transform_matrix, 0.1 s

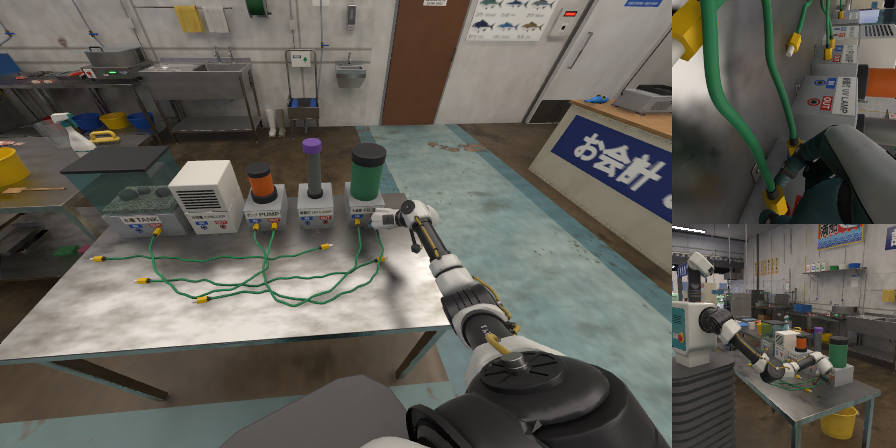R 605 -453 46, 69 -24 -68, 33 94 0, 12, tips 19 28 124, 19 66 126, 6 45 63, -10 43 56, -22 42 51. Base. Head -24 42. Camera 84 -39 659, 66 -30 -69, -41 -91 1
matrix: -0.645 0.328 0.690 0.605 0.222 0.945 -0.241 -0.453 -0.731 -0.002 -0.682 0.046; gripper: 0.012; thumb: 0.019 0.028 0.124; index: 0.019 0.066 0.126; middle: 0.006 0.045 0.063; ring: -0.010 0.043 0.056; little: -0.022 0.042 0.051
base: 0.000 0.000 0.000
head: -0.420 0.733

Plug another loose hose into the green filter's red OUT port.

matrix: -0.626 0.336 0.704 0.594 0.221 0.942 -0.254 -0.450 -0.748 -0.004 -0.664 0.043; gripper: 0.007; thumb: 0.014 0.034 0.124; index: 0.015 0.063 0.126; middle: 0.006 0.043 0.075; ring: -0.010 0.040 0.066; little: -0.021 0.039 0.060
head: -0.418 0.733
